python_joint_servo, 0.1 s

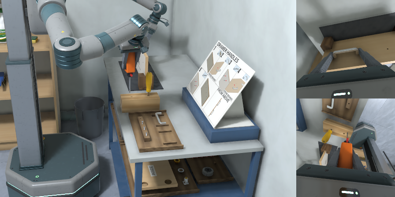R joints 19 75 -16 122 104 -87 -63, 415 -367 247, -7 46 -88, -99 -17 -1, 42. L joints 82 31 -99 80 104 -93 -133, 575 205 147, -43 1 -90, -3 -100 1, 105. Torso joints 753. Base. Camera 160 -1990 902, 19 87 -45, 98 -20 3
right.servo_j([0.326, 1.305, -0.278, 2.121, 1.817, -1.522, -1.098])
right.gripper.move(0.042)
left.servo_j([1.429, 0.544, -1.732, 1.398, 1.819, -1.615, -2.328])
left.gripper.move(0.105)
torso.move(0.753)
base.move(0.000, 0.000, 0.000)

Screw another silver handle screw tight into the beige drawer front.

right.servo_j([0.204, 1.415, -0.217, 1.954, 1.896, -1.502, -1.354])
right.gripper.move(0.031)
left.servo_j([1.428, 0.544, -1.731, 1.394, 1.823, -1.615, -2.314])
left.gripper.move(0.095)
